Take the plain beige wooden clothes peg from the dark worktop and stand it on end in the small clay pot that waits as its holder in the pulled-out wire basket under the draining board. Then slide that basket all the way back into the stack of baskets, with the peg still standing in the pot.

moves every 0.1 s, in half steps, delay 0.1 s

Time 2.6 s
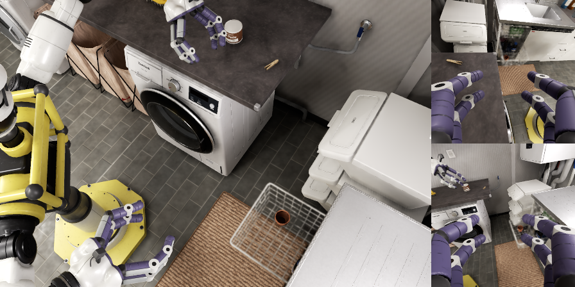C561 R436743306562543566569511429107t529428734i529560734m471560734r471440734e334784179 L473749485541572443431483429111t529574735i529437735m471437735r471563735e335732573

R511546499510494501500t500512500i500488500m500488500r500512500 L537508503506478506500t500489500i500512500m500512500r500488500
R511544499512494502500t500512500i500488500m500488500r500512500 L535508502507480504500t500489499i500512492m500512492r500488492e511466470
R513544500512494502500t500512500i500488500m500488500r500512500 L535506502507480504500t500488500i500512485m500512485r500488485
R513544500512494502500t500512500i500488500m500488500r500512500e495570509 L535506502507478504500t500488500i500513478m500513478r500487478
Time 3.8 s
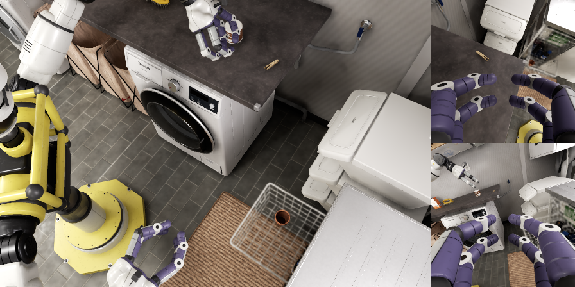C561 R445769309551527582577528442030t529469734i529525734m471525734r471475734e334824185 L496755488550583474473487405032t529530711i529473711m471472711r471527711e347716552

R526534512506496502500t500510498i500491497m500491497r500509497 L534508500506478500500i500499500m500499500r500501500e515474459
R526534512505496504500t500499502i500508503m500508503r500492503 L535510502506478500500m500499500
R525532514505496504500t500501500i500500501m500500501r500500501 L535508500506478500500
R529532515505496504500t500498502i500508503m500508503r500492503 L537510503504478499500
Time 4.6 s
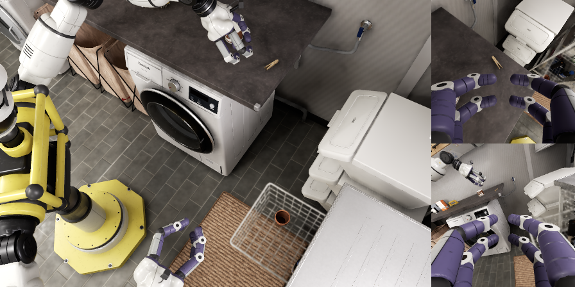C561 R456783316543523587580535451026t529474735i529525735m471526735r471475735e337826186 L511758490553585496504492400031t529528711i529472711m471472710r471528710e356711534

R533522521503498503500 L537510501505478497500
R531518522501496503500 L537510501506478495500
R533518521501498504500 L535510500506478495500
R533518521501498504500 L535510500506478495500
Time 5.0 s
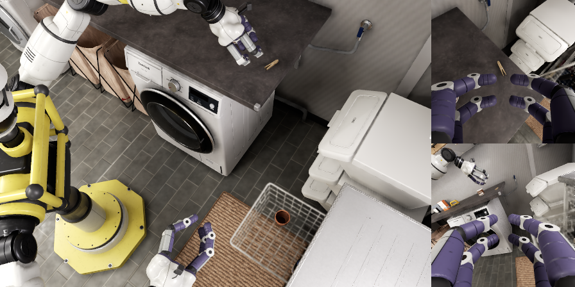C561 R463787321540523589580538454026t529474735i529526735m471526735r471474734e342823187 L518760491554584507520495402031t529528711i529472711m471472710r471528710e362710523

R535516523501498503500 L537508503506478494500
R535516523499498502500 L537510501506480494500
R535514523499498504500 L535510500506480494500
R535512523499498504500 L537510501506478495500
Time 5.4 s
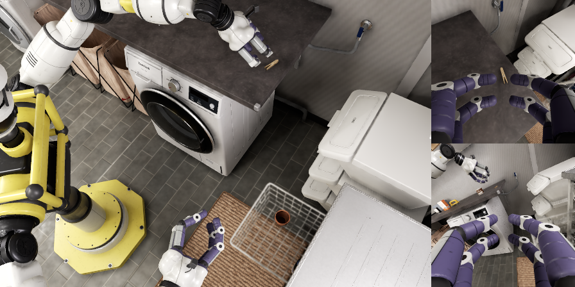C561 R470791326537524590580540456026t529474735i529526735m471526735r471474734e351823190 L526762492554583518535498406031t529528711i529472711m471472710r471528710e369712512

R537512524499498504500 L539510504506478495500e539534443
R537512524 L539514502506478494500
R534510527499498502500 L538520505506480494500
R534512525499498504500 L536526505506484495500
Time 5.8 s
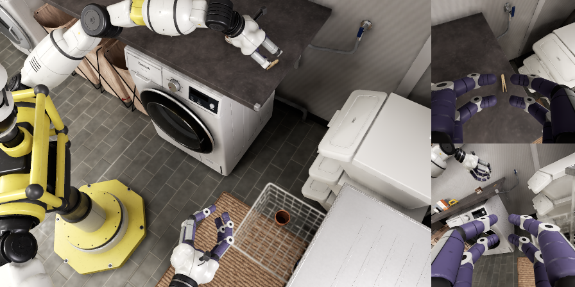C561 R477794331534526590580542458026t529474735i529526735m471526735r471474734e361827196 L533764493552581528550499413031t529528711i529472711m471472710r471528710e377719499

R535510523 L533532508506488495500
R531508522497500503500 L528536511
R528508519 L520530510503498497500
R524506518499500502500 L516528509
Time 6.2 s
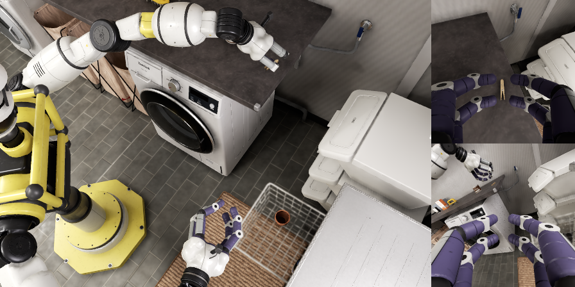C561 R484796336531528591580544459026t529474735i529526735m471526735r471474734e370830203 L540770495550580534556500417031t529528711i529472711m471472710r471528710e384728489

R521508515499500502500 L515528507e509522511
R517506512 L514528509
R514502510498500499500 L512526510
R512504508499500502500 L512522508
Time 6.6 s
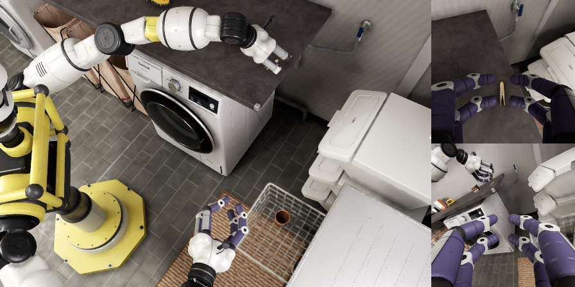C561 R488797339530529591580545459026t529474735i529526735m471526735r471474734e375831207 L542776497550579534556500417031t529528711i529472711m471472710r471528710e386733489

R511502505499500502500 L509518505
R507502504 L507514504
hold
L502502501
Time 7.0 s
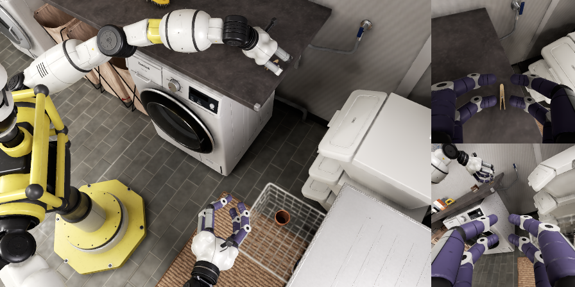C561 R490798340530529591580545459026t529474735i529526735m471526735r471474734e378831209 L544780498551579534556500417031t529528711i529472711m471472710r471528710e387736489

hold
hold
L500502500500498500500
L501504503500496500500
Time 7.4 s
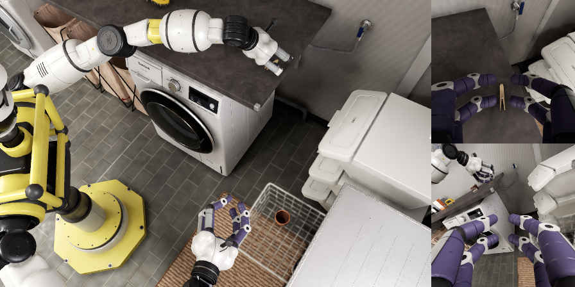C561 R490798340530529591579545459026t529474735i529526735m471526735r471474734e378831209 L544780498551579534556500417031t529528711i529472711m471472710r471528710e387736489

L503508503500494500500
L503510503501494498500
L503510503503494499500
L503510505
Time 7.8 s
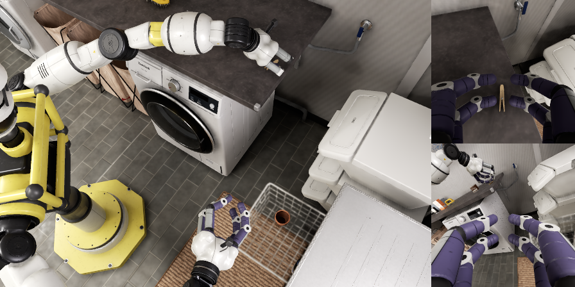C561 R490798340530529591579545459026t529474735i529526735m471526735r471474734e378831209 L545782499550579536559500419031t529528711i529472711m471472710r471528710e388738487

L503512499500498500500
L499512502500498500500
L500510500
L500510500
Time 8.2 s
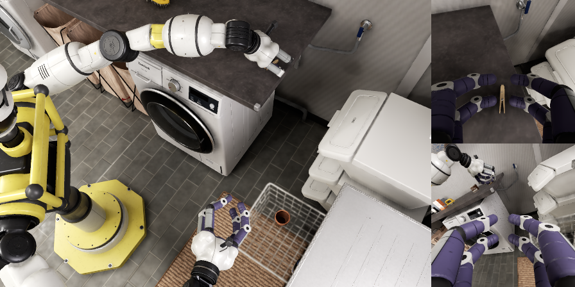C561 R490798340530529591579545459026t529474735i529526735m471526735r471474734e378831209 L545784499549578538561500420031t529528711i529472711m471472710r471528710e389740486

L500512500
L500510500
L500500500
hold
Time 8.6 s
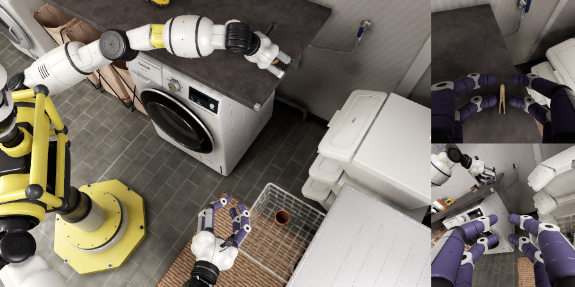C561 R490798340530529591579545459026t529474735i529526735m471526735r471474734e378831209 L545785499549578538561500420031t529528711i529472711m471472710r471528710e389740487

hold
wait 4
L500502500t500495499i500505500m500504500r500495500
hold
Lt500496500i500505500m500504500
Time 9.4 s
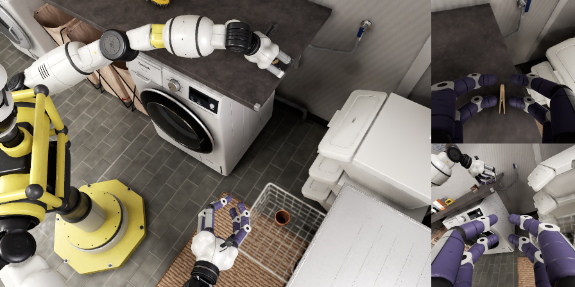C561 R490798340530529591579545459026t529474735i529526735m471526735r471474734e378831209 L545785499549579537561500420026t529525710i529474711m471474710r471526710e389740487

Lt500497500i500505500m500504500r500495500
Li500505500m500504500
Lt500497500i500505500m500504500r500496500
Lt500497500i500505500m500504500r500496500
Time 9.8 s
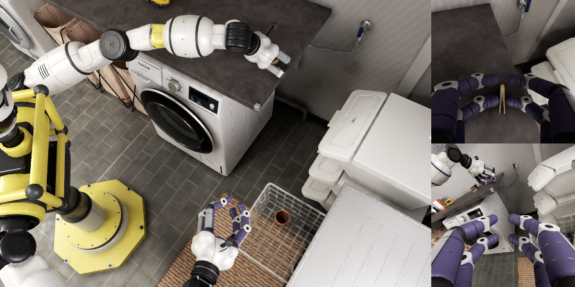C561 R490798340530529591579545459026t529474735i529526735m471526735r471474734e378831209 L545785499549579537561500420016t529522710i529481711m471479710r471520710e389740487

Lt500496500i500505500m500504501r500496501
Lt500496500i500505500m500504501r500496501
Lt500496500i500505500m500504500r500496500
Lt500496500i500505500m500499500r500501500
